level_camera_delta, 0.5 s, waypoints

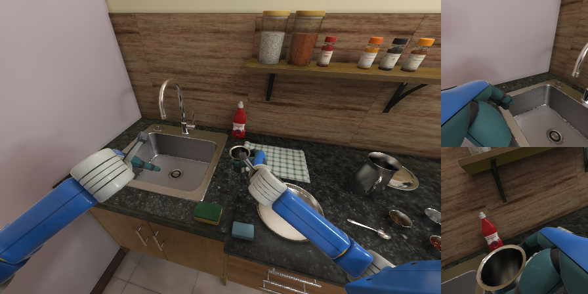R 76 426 469, -58 50 64, 75 0 67, 56, tips 16 8 125, 21 79 126, 5 80 125. L -242 359 372, 26 75 61, 92 0 -40, 96, tips 15 12 123, 21 -104 125, 4 -106 125. Base. Head -9 38. Camera 1420, 0 62 78, 100 0 0

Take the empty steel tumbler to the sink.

R442545503494497503485t501516499i500490499m500495499 L500500500t500500500i500498499m500500500 B500500500 E500500
